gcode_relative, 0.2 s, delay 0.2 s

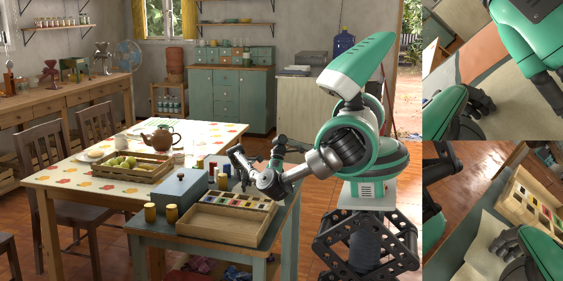R 357 -154 815, 1 0 -100, -4 100 0, 57, tips 15 10 125, 21 81 126, 4 83 125, -12 79 122, -28 81 109. L 496 -156 815, 0 0 -100, -2 100 0, 56, tips 15 -12 125, 21 -83 126, 4 -84 125, -13 -85 122, -26 -84 111. Base. Camera -79 1591 1594, 37 -88 -29, -92 -38 -2

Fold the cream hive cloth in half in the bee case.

T1 G91 G1 X0.0 Y0.0 Z0.0 A0.0 B0.0 C0.0 S0.0
T1 M100 (thumb) 1.1 17.5 -8.4
T1 M100 (index) -1.0 -10.6 -3.6
T1 M100 (middle) 0.0 -8.0 -1.8
T1 M100 (ring) 0.0 -3.8 0.0
T1 M100 (little) -0.1 -4.3 0.0
T2 G91 G1 X0.0 Y0.0 Z0.0 A0.0 B0.0 C0.0 S36.9
T2 M100 (index) 0.0 1.2 0.0
T2 M100 (middle) 0.0 1.4 0.0
T2 M100 (ring) 0.0 2.4 0.0
